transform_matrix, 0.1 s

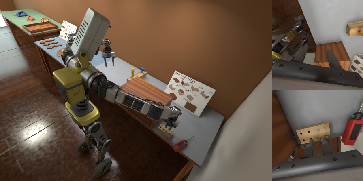R 403 -532 830, 0 0 -100, 8 -100 0, 24. L 416 233 1034, -14 -32 -94, 91 -42 0, 60. Base. Camera -301 -732 1780, 58 48 -66, 70 -71 9
right matrix: 0.997 0.077 0.002 0.403 0.077 -0.997 0.000 -0.532 0.002 0.000 -1.000 0.830; gripper: 0.024
left matrix: 0.390 0.910 -0.142 0.416 0.853 -0.415 -0.317 0.233 -0.347 0.003 -0.938 1.034; gripper: 0.060
base: 0.000 0.000 0.000

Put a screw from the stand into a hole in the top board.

right matrix: 0.997 0.077 0.002 0.403 0.077 -0.997 0.000 -0.532 0.001 0.000 -1.000 0.829
left matrix: 0.391 0.910 -0.142 0.418 0.853 -0.415 -0.317 0.233 -0.347 0.003 -0.938 1.033
